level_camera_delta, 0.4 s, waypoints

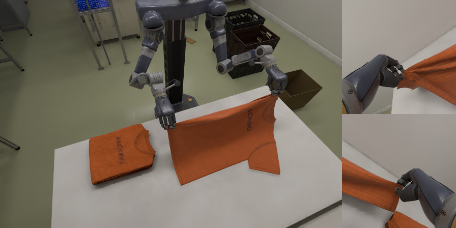R -5 696 431, 15 89 -44, 30 -46 -83, 0, tips 18 47 121, 21 61 126, 4 58 125, -13 53 122, -27 55 109. L 565 696 639, 16 88 -44, -30 47 83, 0, tips 21 -46 122, 28 -60 126, 4 -58 127, -12 -51 122, -28 -53 109. Base. Camera 1748, -1 81 58, 100 1 0

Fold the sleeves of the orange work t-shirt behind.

R498476506494500498500t501523487i499478491m500491495r500501500l500500500 L499476506494500497500t499473485i492522491m501513494r500500500l500498500 B500500500
